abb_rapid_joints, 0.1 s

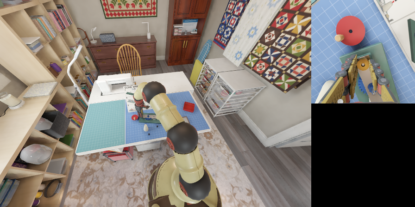R joints -13 38 31 71 0 40 -41, 678 147 74, 0 0 -100, 80 -60 0, 25. Torso joints 255. Camera 54 173 988, 61 -18 -77, -28 -96 0
MoveAbsJ [-12.6,38.3,31.3,70.6,0.3,39.6,-40.8], vmax, fine, tool0;
g_MoveTo 24.9;
Set_torso [255.0];

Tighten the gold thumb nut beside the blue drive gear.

MoveAbsJ [-12.6,38.0,31.6,71.0,-0.2,38.9,-10.0], vmax, fine, tool0;
g_MoveTo 15.3;
